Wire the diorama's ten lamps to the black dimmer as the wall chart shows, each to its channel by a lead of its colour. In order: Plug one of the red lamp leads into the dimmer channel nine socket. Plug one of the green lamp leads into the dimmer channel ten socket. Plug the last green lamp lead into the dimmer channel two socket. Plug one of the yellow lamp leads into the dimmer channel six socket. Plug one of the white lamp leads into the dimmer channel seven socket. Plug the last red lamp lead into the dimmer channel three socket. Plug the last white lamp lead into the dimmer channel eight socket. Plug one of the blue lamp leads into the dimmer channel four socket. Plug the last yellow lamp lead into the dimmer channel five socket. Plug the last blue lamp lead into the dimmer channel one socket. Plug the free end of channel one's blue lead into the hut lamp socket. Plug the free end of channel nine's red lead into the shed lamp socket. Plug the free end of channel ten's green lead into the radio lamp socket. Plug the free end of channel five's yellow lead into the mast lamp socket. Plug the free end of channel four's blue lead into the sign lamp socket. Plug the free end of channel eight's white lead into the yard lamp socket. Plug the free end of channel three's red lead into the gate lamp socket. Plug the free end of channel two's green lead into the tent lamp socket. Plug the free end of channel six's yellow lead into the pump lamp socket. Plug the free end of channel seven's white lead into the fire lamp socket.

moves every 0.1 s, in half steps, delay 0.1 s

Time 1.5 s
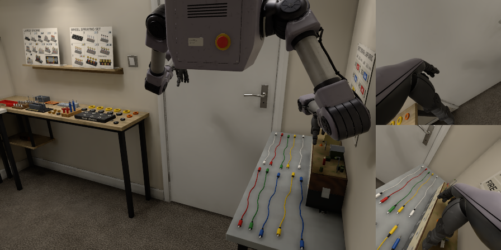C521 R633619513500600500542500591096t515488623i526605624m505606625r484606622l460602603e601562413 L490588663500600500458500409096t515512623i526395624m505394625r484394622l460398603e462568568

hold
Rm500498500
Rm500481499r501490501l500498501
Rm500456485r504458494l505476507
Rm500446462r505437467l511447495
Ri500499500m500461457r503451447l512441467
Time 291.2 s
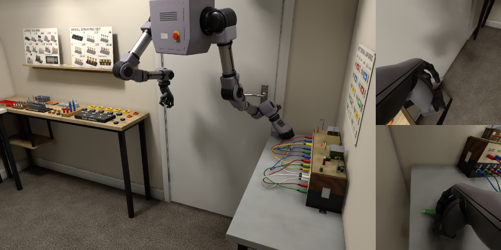C521 R644665619530591528552510415000t516534608i521554609m505544574r489540566l473538560e555585585 L459630672464588468437452439011t515472608i522436610m505456574r489460566l473462559e414559610

Rt500504498i500496497m500500498r500500498l500500498
Rt501508497i500493496m500500497r500500497
R496504496i499493496m500500497r500500497l500500497
R494484492t500509497i499493496m500500497r500500497
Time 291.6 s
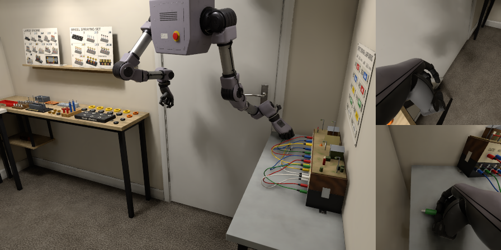C521 R644665619529591529552510415000t516536607i521552608m505544571r489540564l473538557e555585585 L459630672464588468437452439011t515472608i522436610m505456574r489460566l473462559e414559610

R491458486i500492496m500500497r500500497l500500498
R488428478t501505499i500494498m500500497r500500497l500500498
R482412470t502504499i500495498m500500497r500500497l500500498
R480422471t502506498i500494496m500500497r500501497l500501498
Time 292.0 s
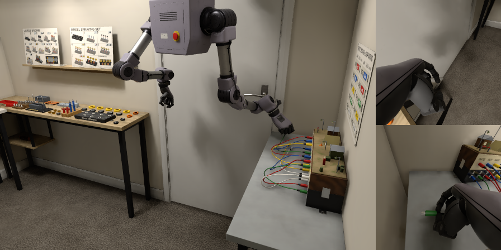C521 R642654615529591529552510415000t515536608i521551609m505544568r489540560l473538555e550586579 L459630672464587467437452439011t515472608i522436610m505456574r489460566l473462559e414559610

R485442478t502507497i500493495m500500497r500501497l500501498
R491468489t502508497i500492495m500500497l500501498
Rt502509496i499491494r500501499l500501498
R500500500t502508497i500492495m500501498r500501499
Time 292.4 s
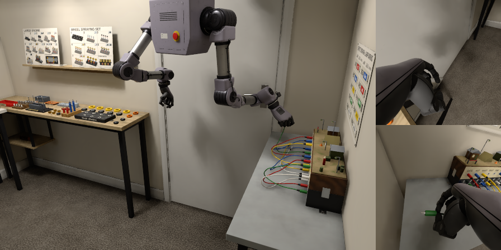C521 R639644611529591529552510415000t515537608i521551609m505544564r488541557l472539552e545587572 L459630671464587467437452439011t515472608i522436610m505456574r489460566l473462559e414559610

Rt502504498i500495497r500501499l500501499
Rt502503499i500496498r500501500
Rm500500501
Rt501504499l500500501
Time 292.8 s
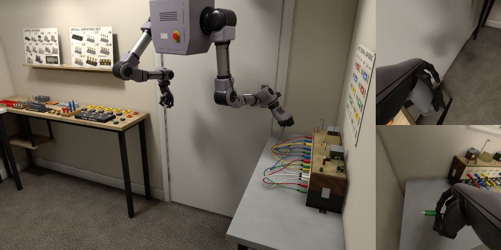C521 R639644611529591528552510415000t515536608i521552610m505545563r488542556l472540551e545587572 L459630671464588467437452439011t515472608i522436610m505456574r489460566l473462559e414559610

hold
B500501499
B497506490
B492515473
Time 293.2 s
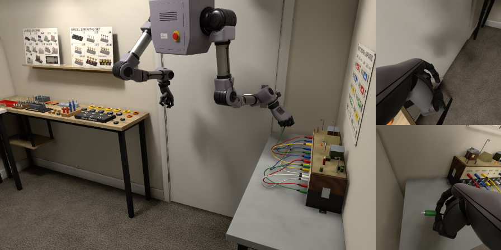C521 R638643610530591528551510415000t515536608i521552610m505545564r488543557l472540552e544587572 L459630672464588468437452439011t515472608i522436610m505456574r489460566l473462559e413559611

B488525455
B485532443
B484535439
B484534439
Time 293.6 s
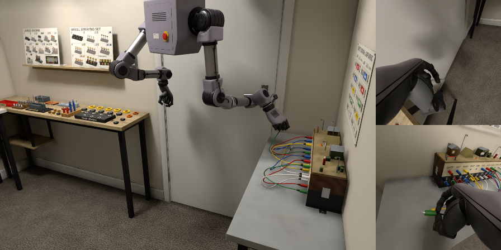C521 R626643595533591524540510409000t515536608i521552610m505545564r488543557l472540552e531587570 L457630680460587473429452448011t515472608i522436610m505456574r489460566l473462559e405559623

B487529448
B491520463
B495510483
hold
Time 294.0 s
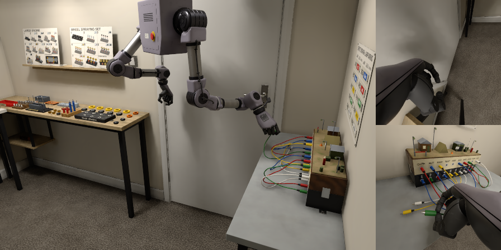C521 R611644581536591520527510404000t515536608i521552610m505545564r488543557l472540552e512587569 L455630689456587479423451458011t515472608i522436610m505456574r489460566l473462559e396559641

hold
hold
hold
hold
R499494479503512504500
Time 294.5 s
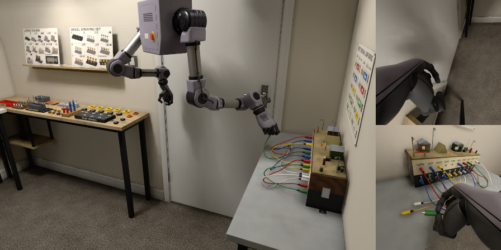C521 R612644581536591519527510404000t515536608i521552610m505545564r488543557l472540552e511587569 L455630689457587479423452458011t515472608i522436610m505456574r489460566l473462559e395559642

R497488458507528508500
R497482434512542515500t501505498i499495497
R497478418515552519500t501506497i499494496l500500499
R496474406516558521500t501507497i499493496
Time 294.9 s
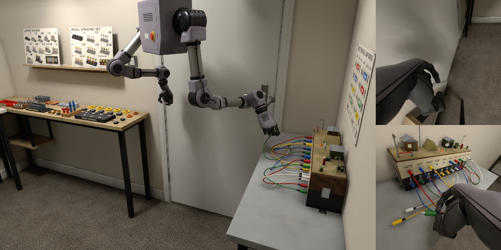C521 R611642573534592518508516402000t515536608i521552610m505545564r488543557l472540552e515586564 L455630689457588479423452458011t515472608i522436610m505456574r489460566l473462559e395559642

R494474405516560521500t502508497i500492495m500500499
R496476406516560521500t502508497i499492495r500500499
R497478407516560521500t502509496i499491494
R504484412515560519500
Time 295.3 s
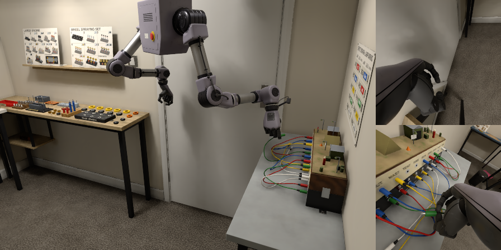C521 R610637553528595516464526410000t514537608i521551610m505545563r488543556l472540551e527581547 L455630689457588478423452458011t515472608i522436610m505456574r489460566l473462559e395559642

R512494428512554515500
R521506450508546511500
R525516472504534504500
R518514491502518501500
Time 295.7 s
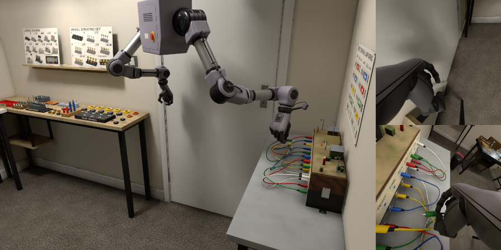C521 R612635538524596514429527435000t514538607i521551610m505545563r488542556l472540551e538571535 L455630688457588478423452458011t515472608i522436610m505456574r489460566l473462559e395559642

R506506496
Rt503507497i500492495
Rt502504499i499494497r500501500
Rt502503499i500495497
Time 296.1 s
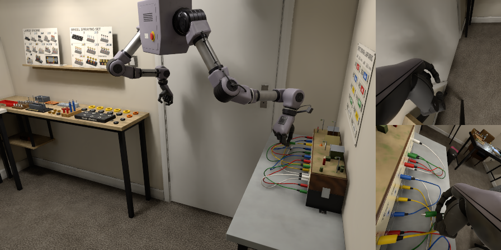C521 R614637536524596513424527441000t514538607i521551610m505545563r488542556l472540551e542571537 L455630689457588479423452458011t515472608i522436610m505456574r489460566l473462559e395559642

Rt502504499m500500501r500500501
hold
Rr500499501l500500501
hold
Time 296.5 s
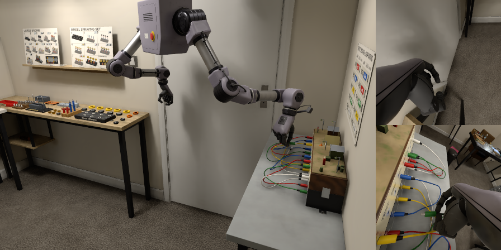C521 R614637537524596513424527441000t514537608i521551610m505545564r488542557l472540552e542571537 L455630689457588479423452458011t515472608i522436610m505456574r489460566l473462559e395559642

hold
R521506490496508498500
R541512480493514496500
R551512479496510496500t502505498
R544510480t502506498i500493496l500500499
